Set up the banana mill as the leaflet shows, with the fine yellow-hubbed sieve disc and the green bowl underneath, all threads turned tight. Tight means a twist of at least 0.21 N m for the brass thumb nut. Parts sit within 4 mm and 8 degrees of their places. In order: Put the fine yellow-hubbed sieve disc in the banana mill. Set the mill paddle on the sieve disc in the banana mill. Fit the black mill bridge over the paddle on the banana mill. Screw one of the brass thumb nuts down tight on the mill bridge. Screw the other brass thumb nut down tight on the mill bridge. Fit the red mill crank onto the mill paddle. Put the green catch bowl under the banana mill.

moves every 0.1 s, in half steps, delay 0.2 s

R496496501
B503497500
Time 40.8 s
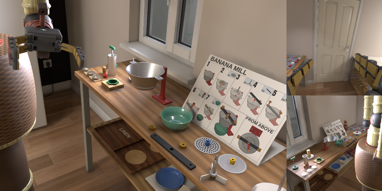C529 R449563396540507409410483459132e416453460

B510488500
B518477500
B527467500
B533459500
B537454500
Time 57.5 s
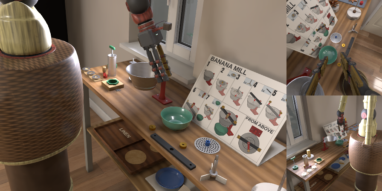C529 R526607483542588479454501411045e452453482

R532548404487510478500
R530554408487510478500
R528558409485510478500
R529558410486510480500
R529558412486510480500
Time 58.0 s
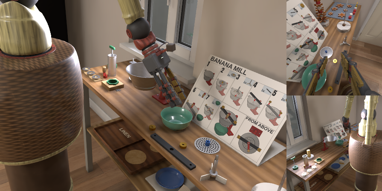C529 R537619458555576466446501416048e453472474

R527556413486510480500
R526556417487508484503
R528552425489506486503
R527546441492504489503
R525534460495502495503
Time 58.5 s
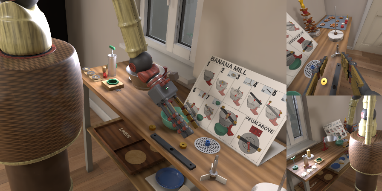C529 R546634436563561453440500420048e462495467

R516518476498502498503
R504508489
hold
hold
hold
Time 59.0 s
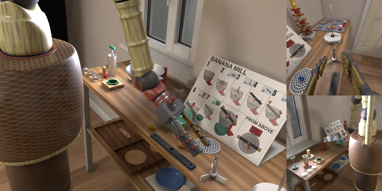C529 R552643427565557449438500422051e468506463

hold
hold
Re567476497
hold
hold
Re567476497
Re567476497
R496494501
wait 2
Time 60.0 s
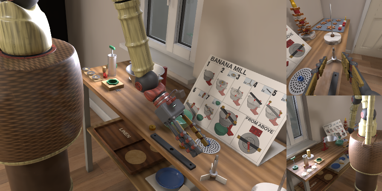C529 R552643426565557449438500422051e468506463

hold
R511506492e522508496
R523516483e541516490
R532522477e548522484
R532524475e545522483
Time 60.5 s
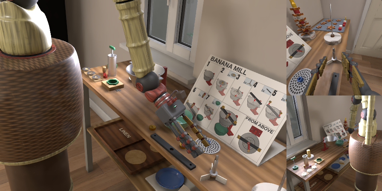C529 R553644426565557449438500422051e470506462

R530522476
R524520477500500500500
R520516480
R517514484
R509506492
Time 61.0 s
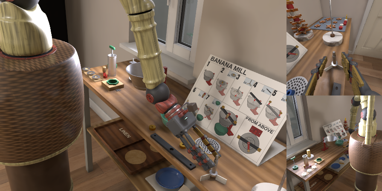C529 R562651419564557449438500422051e479513458

hold
R498494500
hold
R498496498500500500460
R498496498500500500460
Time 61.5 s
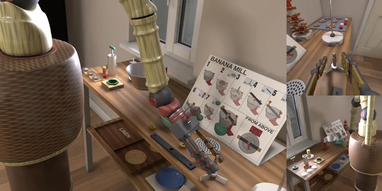C529 R564653418564557449438500422051e481515457

R498496500500500500460
hold
R498496500500500500460
R496496499500500500464
hold
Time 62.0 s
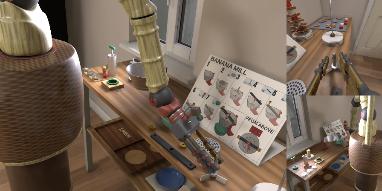C529 R564653418564557449438500422032e481515457

hold
R498496500
hold
R498492500
R498474500
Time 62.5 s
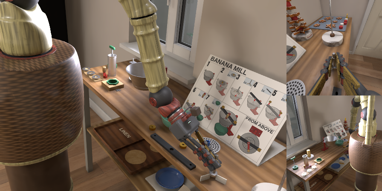C529 R564653418564557449438500422012e481515457

R495452505
R485434526500502500500
R473426548500504500500
R466424564500506498500
R462424573500506500500
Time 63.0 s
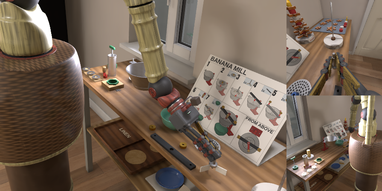C529 R562643421564557449438500422012e479508458

R460426575500506500500
R462426575500506500500
R460428573500506500500
R462426575500506500500
R460426575500508500500
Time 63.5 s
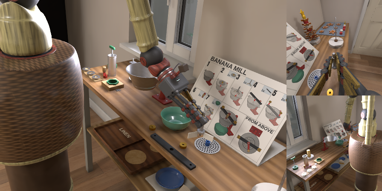C529 R553624440562557446434500425012e470489471

R461426577500508500500
R459430578500506500500
R457434580500506500500
R456440584500506500500
R457446588500508502500
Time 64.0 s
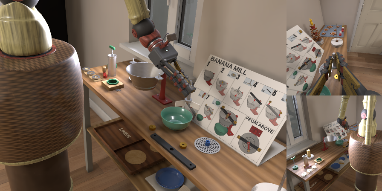C529 R543605460559557443430501429012e459472483

R455454591498508502500
R454460593500506500500
R450470596500506500500
R450476596500506500500
R450484598500506502500
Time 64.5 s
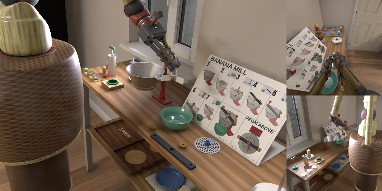C529 R531593484555557439426501433012e450463494

R450490598500506502500
R450496598500508500500
R450498598500506500500
R448500598500506502500
R450504596502506502500
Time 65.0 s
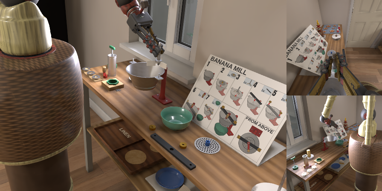C529 R518590510552556435422500438012e445462508

R457526582502506500500
R468550564500508500500
R483574536
R494582511502504502500
R499570496
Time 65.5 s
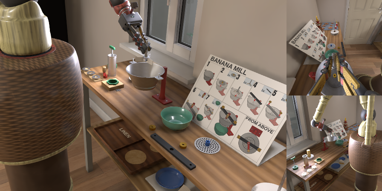C529 R507597531548556432418500442012e442470524

R499546494
R497520496
R497504496
R500498498500500500500
hold
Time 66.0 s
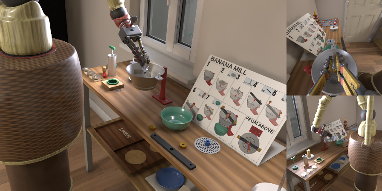C529 R506611532547557432418500443012e446481531

hold
R501508496
R501518494
R501522494
R501520496
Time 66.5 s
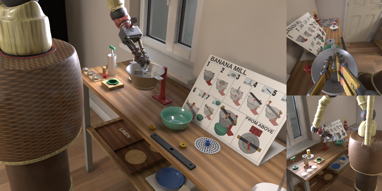C529 R506612532546557432418500443012e446482531

R499522496
R499522496
R500512498
hold
hold
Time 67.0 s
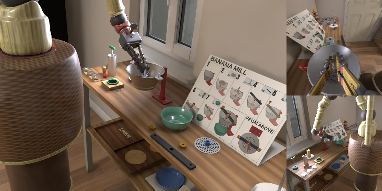C529 R507619531547557432418500443012e448487534

hold
hold
hold
R503496495
hold
hold
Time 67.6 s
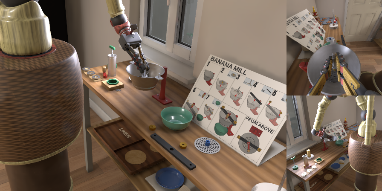C529 R507619531547557432418500443012e448487534

hold
R499506496
R499512496
R499512496
R499506496500500500538
R499502494
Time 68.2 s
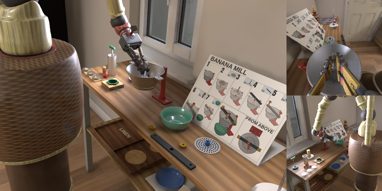C529 R507621531547557432418500443012e448488534

hold
hold
hold
hold
hold
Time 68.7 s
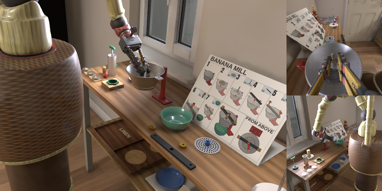C529 R507622531547557432418500443024e449489535

hold
R500494498
R495478505
R490458510
R489436504504500501500
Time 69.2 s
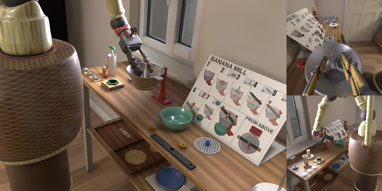C529 R507622531547557432418500443050e449489534

R493424485509500506500
R508430449514500509500
R524444418519500513500
R529454402519500514500
R530454404519500514500
